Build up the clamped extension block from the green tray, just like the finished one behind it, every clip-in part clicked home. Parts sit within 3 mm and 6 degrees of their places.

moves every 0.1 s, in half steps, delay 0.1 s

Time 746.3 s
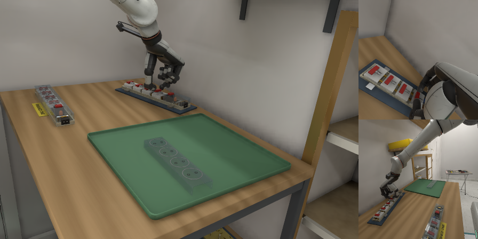C522 R486580511495600492566510574010t525544655i525587657m509563589r486560580l469559572e403468425

hold
R500502500507500500500
R499502497514500499500
R499502495516500496500t500506497i501494497m500501500r500501499
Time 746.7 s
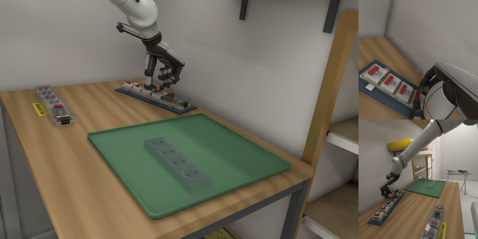C522 R486580511495600496566506575010t525544655i525587657m509563589r486560580l469559572e403468424

R500502493515500495500
hold
hold
hold
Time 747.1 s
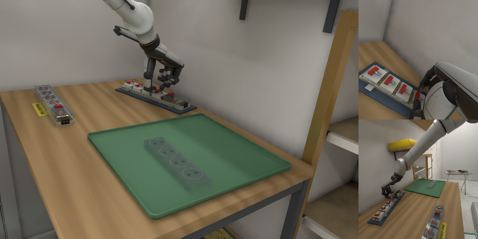C522 R487581511497600503566500575011t524544654i525587656m509564589r486561579l469559572e402467422

Rt500505499i501495498
Rt500502500i500498500
R499498497t500499500i500501500
Rt500498500i500502500
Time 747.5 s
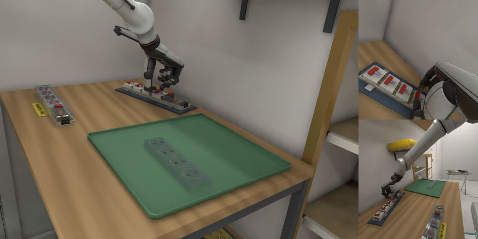C522 R487581511497600503566500575011t524544655i525587657m509564589r486561579l469559572e403467422

Rt500497500i500503500
hold
Rt500499500i499502500m500498506r500498505l501498504
Rm500499508l500498504
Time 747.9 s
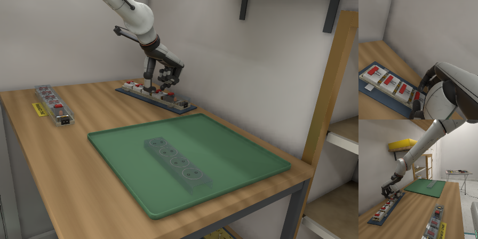C522 R487581511497600503566500575015t524541655i525590657m509563591r486560581l469559573e402467422

Rt500501500m500500508r500496506l501498508
Rm500500508r500498507l501498506
R499496497m500499507r500499506l500500504
R499492497m500500503r500501505l500500502
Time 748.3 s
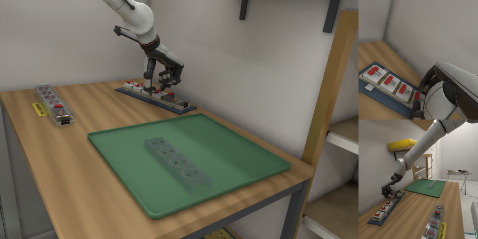C522 R487581511497600503566500575014t524542655i524591657m509563601r486557589l470556581e402467422

R499486497m500500503r500500503l500500503
R509478489r500500503
R518472481
R525472477l501500501
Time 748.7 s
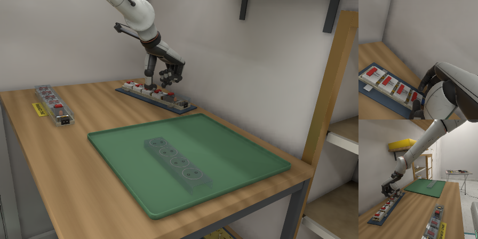C522 R489577509498600503566500575014t524542655i524591657m509562605r486557594l469556584e402466421

R522476478
R513486486
hold
hold
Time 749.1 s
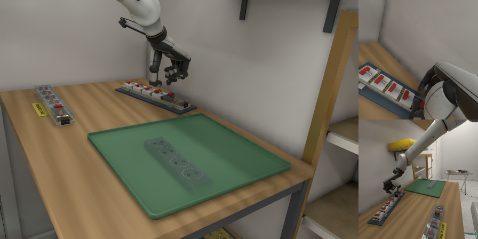C522 R492574506497600503566500575014t524542655i524591657m509562605r486557594l470556585e402466419

hold
R493494505t500503500i500497500
R484492512t500505500i501495500
R473494519498500496500i501495500
R465498524t500503500i501494500
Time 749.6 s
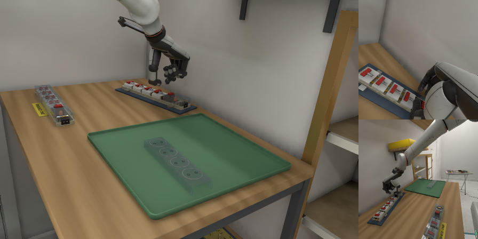C522 R490573508498600503566500575008t524546655i525588657m509562605r486557594l470556585e400465420

R464502526498500496500t500502500
R469506521498500496500t500502500
R480510514t500503500
R490510506t500500499i500498499
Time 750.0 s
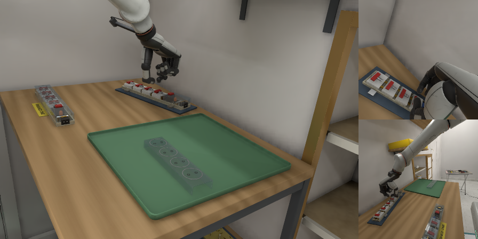C522 R483574514501600501566499575003t524548655i526583657m509562605r486557594l470556585e398465422

Rt501503498i501494498m500500497r500500497l500500497
Rt500500499i500499500m500500501r499500500l500499500
R499498497t500504499i500498499m500500499r500500499l500500499
Rt499500501i499503501m500500502r500500502l500500502
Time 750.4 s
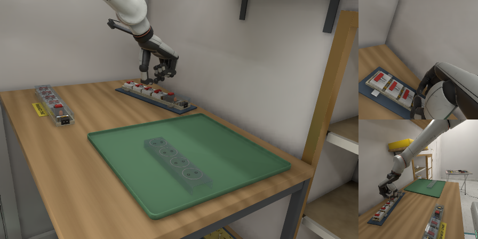C522 R482575514501600501566499575000t525551653i526580656m509562604r486557593l469556584e398465422

hold
Rt500499501r500500501
hold
R499498497l501500500
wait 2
R501504498500502500500
R501510498
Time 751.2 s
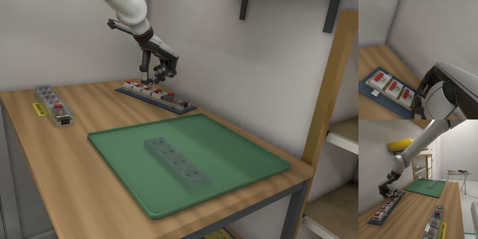C522 R482575514500600501566499575000t524551654i526582657m509562605r486557594l470556585e398465422

R499516497
R499516497
R499514497
R499510497
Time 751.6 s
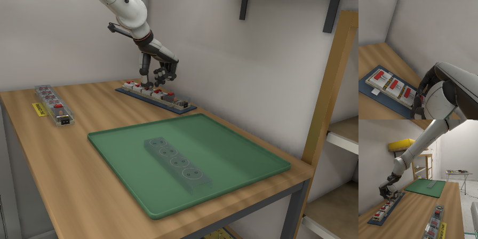C522 R483579514500600500567499575000t524551654i526582657m509562605r486557594l470556585e399466423

R500504496
R504500493
R506498494
R506498494
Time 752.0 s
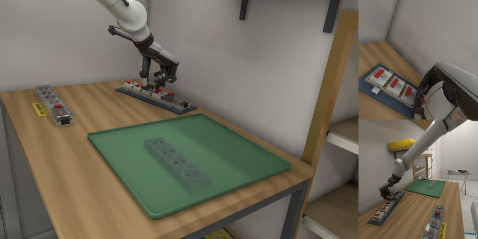C522 R483580513500600500567499575000t524551654i526582657m509562605r486557594l470556585e400466423

R506496494
R505498491
R504498493
hold
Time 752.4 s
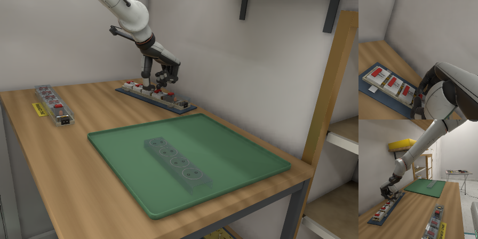C522 R484580512500600501567499575000t524551654i526582657m509562605r486557594l470556585e400466423

R494496503
R489494507
R490488506
R499482497
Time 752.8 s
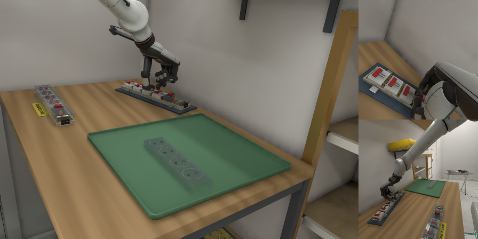C522 R484580513500600501567499575000t524551654i526582657m509562605r486557594l470556585e400466423

R517478482
R534478469
R540478463
R537482464
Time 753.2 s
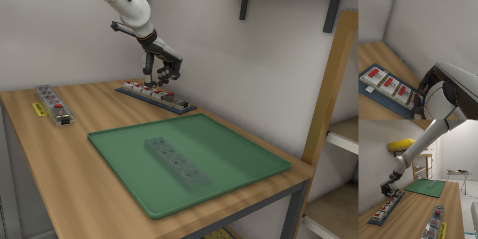C522 R488576509501600500567499575000t524551654i526582657m509562605r486557594l470556585e401465420

R522488478
R507496492
hold
R499498497
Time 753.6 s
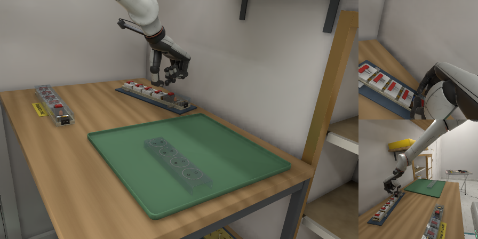C522 R492574506500600501567499575000t524551654i526582657m509562605r486557594l470556585e401465419

Rt500497500i500503500
R501498487t500492500i499508500
R502498473500502500500t499486502i498513500
R505498447500504500500t499484501i498516500
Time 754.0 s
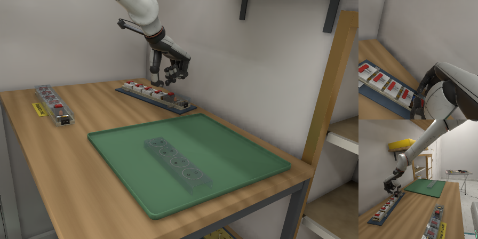C522 R492574505500600500567499575006t524547654i525586657m509562605r486557594l470556585e401465419

R508496423500506500500t495486507i497514506
R511496398500508500500t496492506
R514498381500510500500t498496504
R515498375499510502500
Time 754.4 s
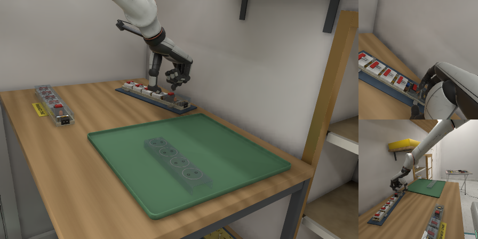C522 R495574486501600501571499571033t520529661i522605663m509562605r486557594l470556585e397461410

R515498375499510502500
R513500374497510501500
R513500374497510501500t501500500
R513498374497510501500
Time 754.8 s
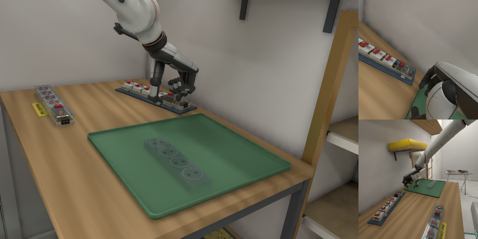C522 R498574459501600501576498565034t521528661i522605663m509562605r486557594l470556585e392458401

R513500374497512501500
R514500372497512501500
R514500372497510501500
R516498373499510502500
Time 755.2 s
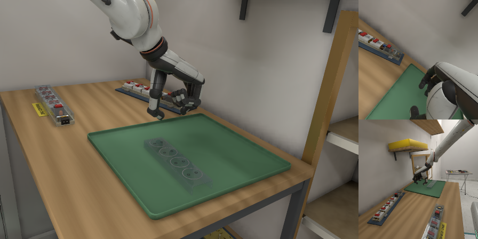C522 R501574435501600501581498559034t522529661i522605663m509562605r486557594l470556585e390457396

R514500376498510503500
R513504383496510502500
R512508391497510501500
R511514414
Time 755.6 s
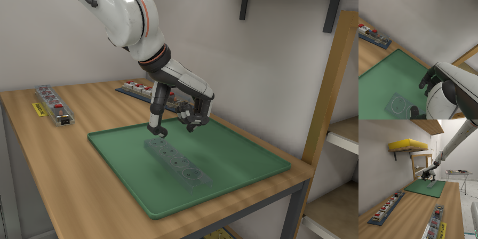C522 R504574406500600501585499552034t522529661i522605663m509562605r486557594l470556585e391457390

R507520437497504501500
R503520467
R501514487
R499508497
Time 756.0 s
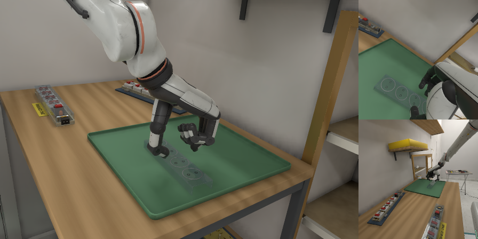C522 R506578394500600501587499550034t522528661i522605663m509562605r486557594l470556585e395459388

R498502499498502499500
hold
hold
hold
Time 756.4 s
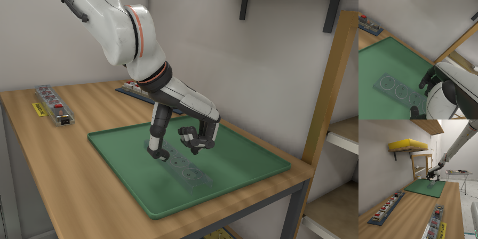C522 R506578394500600500587499549034t522528661i522605663m509562605r486557594l470556585e395458388

hold
R499500502
R498500503
hold
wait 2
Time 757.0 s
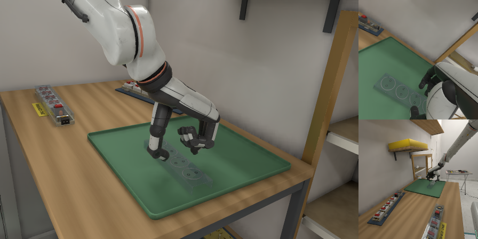C522 R506579394500600500587500549034t522528661i522605663m509562605r486557594l470556585e395458388

R493508508
R486516515499498502500
R486516515
R492512509
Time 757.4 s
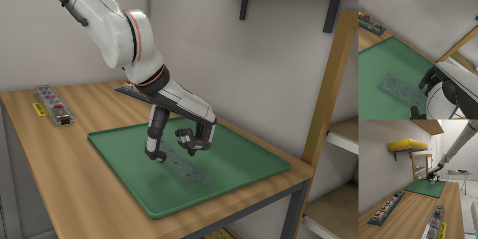C522 R504581397500600500587501550034t522529661i522605663m509562605r486557594l470556585e395458388

R495518504
R497524501
R498520499
R498510499
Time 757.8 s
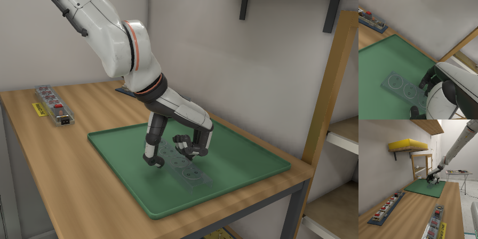C522 R503586397499600500587501550034t522529661i522605663m509562605r486557594l470556585e397459388

hold
hold
R500498500
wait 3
Rt502505493i502495493
hold
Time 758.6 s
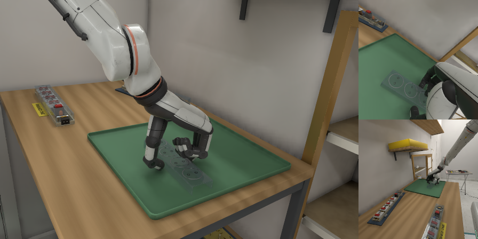C522 R503586397500600500587500550031t522530660i522603661m509562605r486557594l470556585e398459388

Ri501496496
Rt499500503i500498501r500500499l500500499
Rt499507503i501492500m500500496r500501496l500500497
Rt500515499i502486496m500499495r500500496l501500496
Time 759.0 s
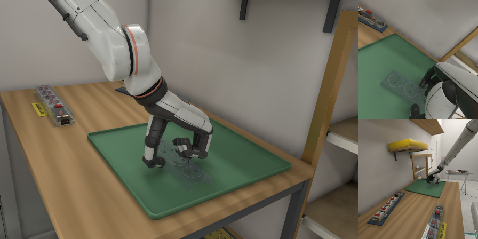C522 R503587397500600500587500550029t523532659i523600658m509562604r486557593l470556584e398459388

R497496501t501518496i502485495r500500496l501501496
R499492502t502517493i503485493m500500495r500500496l501501496
R500488500m500500495r500500496l501501496
R500482500m500500496r500501496
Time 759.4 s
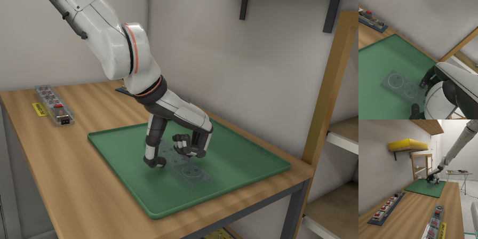C522 R503586397500600500587500550026t523534658i524600658m509562598r486557588l470557579e397459388

R498476499i502485494m500500496r500501496l500501497
R497470501t501515495m500500496r500501496l500501497
R498466499m500500496r499501496l500501497
R500468500m500501497l500501497
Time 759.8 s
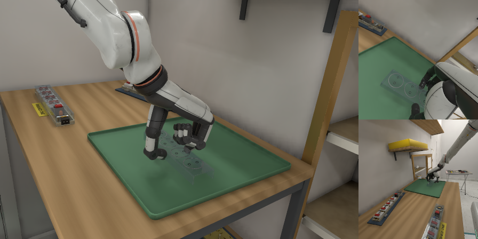C522 R503580397500600500587500550026t523533657i524600657m509562593r486558583l470558575e394458389

R500474500m500501497r499502498
hold
Ri502486495m500502499r500502499l500501499
hold
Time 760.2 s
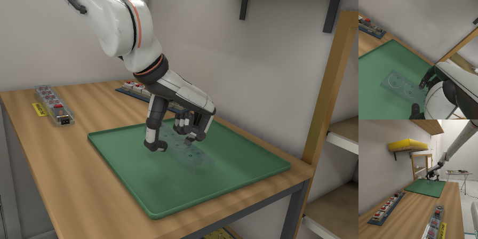C522 R503577397500600500587500550027t523533657i523600657m509564589r486560580l469559572e392458389

hold
R496498511500498500500
R492498525
R488496549500496500500
R482494571498494499500
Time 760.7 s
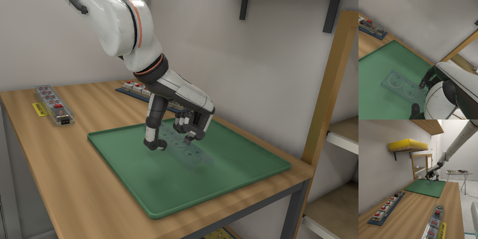C522 R503576401499600500586501551028t523533657i523600657m509564589r486561580l469560572e391457390

R475494594497494501500
R471494613499492502500
R470494619499492502500
R469494621500492500500
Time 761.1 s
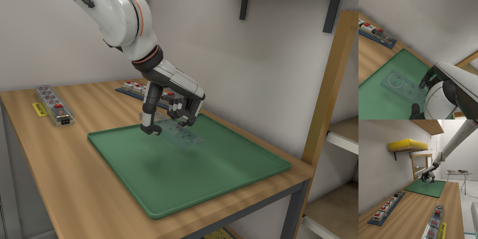C522 R497576422499600498583502555028t523533657i523600657m509564589r486561580l469560572e387456395

R471492622500490500500
R472492620500490500500
R470492619500492500500
R470494619499492502500t502516495
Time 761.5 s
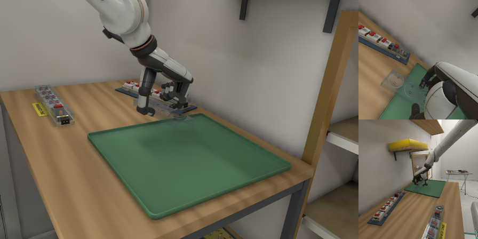C522 R492575445499600496580503560028t523533657i523600657m509564589r486561580l469560572e386456398

R469494621499490502500
R471494622502490501500
R470494619502492501500
R470494619502492501500
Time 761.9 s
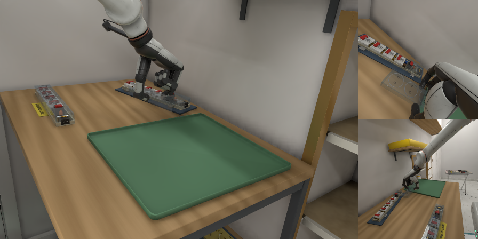C522 R485574475498600494575505566027t523533657i523600657m509564589r486561580l469560572e389458407

R470494619500492500500
R471494617500492500500
R473496614502490501500
R473498609502490501500
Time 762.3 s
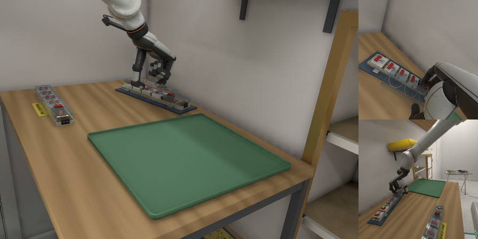C522 R479573501498600492571507570027t523533657i523600657m509564589r486561580l469560572e393462418

R478502589
R481506568503496499500
R489508540
R496508519502498501500
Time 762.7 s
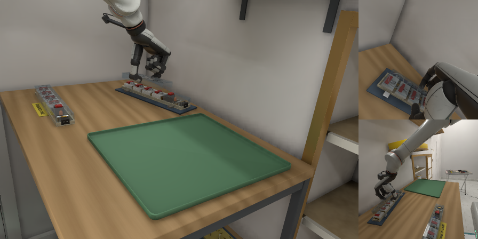C522 R474574519498600491568508573027t523533657i523600657m509564589r486561580l469560572e396466426

hold
hold
R499496497503500499500
R499498497
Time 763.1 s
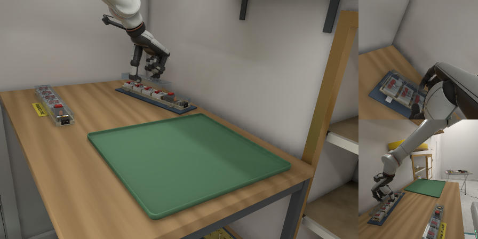C522 R474575521498600491567508574027t523533657i523600657m509564589r486561580l469560572e396466427

hold
hold
hold
R500496496
hold
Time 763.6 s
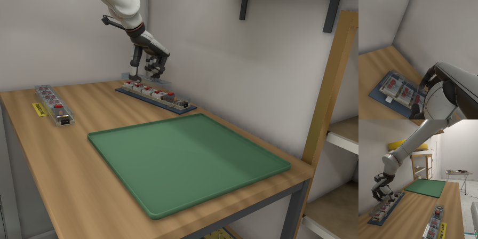C522 R474575521498600492567507574027t523533657i523600657m509564589r486561580l469560572e396466426

R500496496
hold
hold
hold
R502504497501498505500
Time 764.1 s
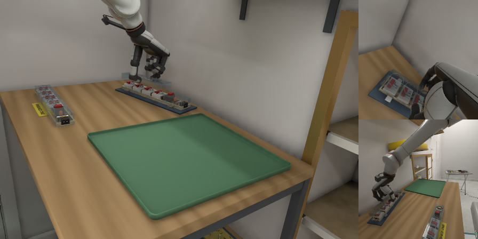C522 R474575520498600492567507574027t523533657i523600657m509564589r486561580l469560572e396466426

R504508498501496510500
R504512498
R501512498501500503500
R499514497
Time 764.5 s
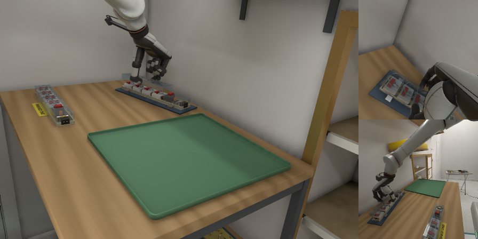C522 R474577520494599492566510575027t523533657i523600657m509564589r486561580l469560572e399467427

R499516497502500501500
R501510498
R502502501
Ri502487496
